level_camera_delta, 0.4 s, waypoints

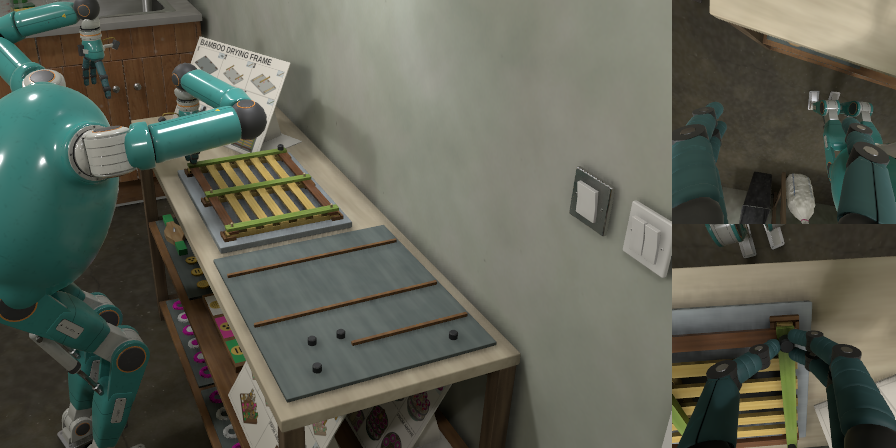R -398 886 1992, -2 100 4, -38 -4 92, 8, tips 0 -12 145, 12 12 146, -12 12 146. L -710 767 2239, 0 100 0, 58 0 -82, 126, tips 0 75 145, 12 -74 147, -12 -74 147. Base. Camera 958, 0 48 88, 100 0 0

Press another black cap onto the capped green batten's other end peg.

R500508500500500500492t500514494i500488495m500489496 B500500500
